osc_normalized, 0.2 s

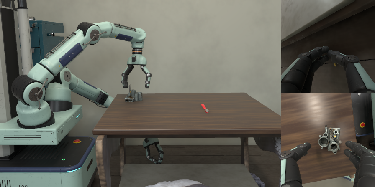R 521 200 584, -4 -17 -98, -97 25 0, 107, tips 0 -66 176, 15 64 178, -15 64 178. L 638 382 38, 33 -49 -81, -90 9 -43, 0, tips 0 7 176, 15 -6 178, -15 -7 178. Camera 648 -1617 863, -6 98 -18, 100 5 -2

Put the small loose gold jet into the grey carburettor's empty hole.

[0.000, 0.000, 0.000, 0.000, 0.000, 0.000, -0.42, 0.000, 0.000, 0.000, 0.000, 0.000, 0.000, 0.000, 0.000, 0.000, 0.004, -0.014, -0.008, 0.000, 0.000, 0.000, 1.00, 0.000, 0.000, 0.000, 0.000, 0.000, 0.000, 0.000, 0.000, 0.000]
